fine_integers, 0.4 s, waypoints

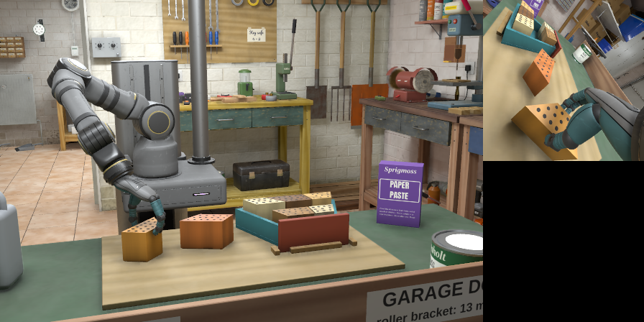R 484 -62 919, 1 2 -100, 67 74 2, 47, tips 13 9 104, 18 68 106, 3 69 106. Base. Camera 1537 -127 1286, -94 25 -21, 26 97 -1
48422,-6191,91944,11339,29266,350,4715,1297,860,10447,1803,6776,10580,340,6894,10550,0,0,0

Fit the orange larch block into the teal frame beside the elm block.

48449,-6219,96212,11443,29129,360,2904,1380,3209,10056,1747,5359,10345,332,5985,10415,24,-30,-1
